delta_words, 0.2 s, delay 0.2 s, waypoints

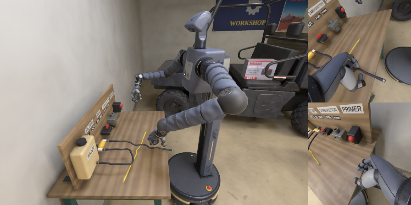R -151 549 1182, 45 64 -61, -88 42 -21, 21, tips 15 29 124, 21 65 125, 4 65 125, -12 65 122, -27 68 110. L 21 608 677, 23 97 5, 68 -12 -72, 11, tips 17 -29 107, 17 -66 108, 7 -44 75, -10 -40 66, -22 -39 60. Base. Camera 655, -1 44 90, 100 2 0

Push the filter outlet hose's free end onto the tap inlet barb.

R right 0 close 1t500500500i500501500m500499501r500500500l500499500 L right 30 down 15 tipaway 4 cw 27 tipleft 1 open 1t500501500i500500500m500500500r500500500l500500500 B500500499
